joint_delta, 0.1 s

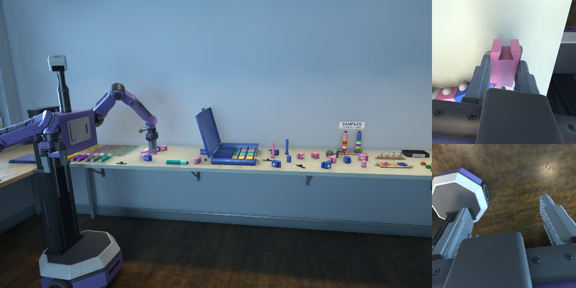R joints 103 102 96 117 43 139 142, 349 -482 250, 0 0 -100, 0 -100 0, 94. L joints 135 -11 -39 116 66 -51 -64, 406 425 103, 0 0 -100, -19 -98 0, 34. Torso joints 687. Base. Camera 1338 -1580 641, -21 95 -23, 98 21 -3

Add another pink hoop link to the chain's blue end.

R500501500500500500499500 L473521518494510540471466 B500500500
